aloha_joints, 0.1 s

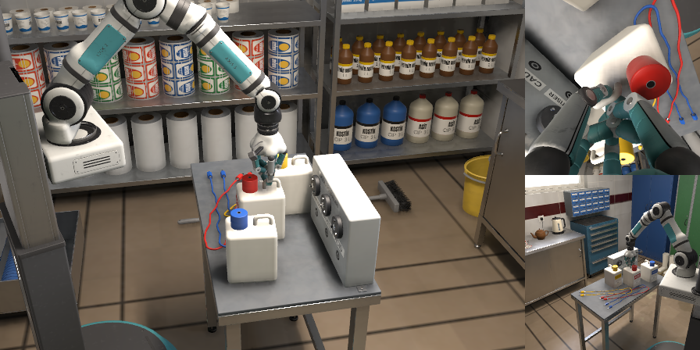R joints 27 35 103 0 41 -97, 539 -239 193, 0 0 -100, 33 94 0, 8, tips 0 -14 150, -14 4 117, 6 8 148, -7 8 148, 20 7 91. Torso joints 788. Base. Camera -238 -1560 1071, 43 75 -49, 87 -50 -1
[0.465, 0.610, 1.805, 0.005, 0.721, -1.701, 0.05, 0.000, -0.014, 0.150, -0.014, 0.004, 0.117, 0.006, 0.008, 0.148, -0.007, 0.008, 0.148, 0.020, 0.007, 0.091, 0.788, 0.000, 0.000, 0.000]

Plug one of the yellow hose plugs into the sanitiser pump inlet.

[0.465, 0.568, 1.882, 0.005, 0.693, -1.700, 0.00, 0.000, 0.001, 0.141, -0.017, 0.006, 0.112, -0.001, -0.003, 0.140, 0.001, -0.004, 0.140, 0.020, 0.007, 0.093, 0.788, 0.000, 0.000, 0.000]
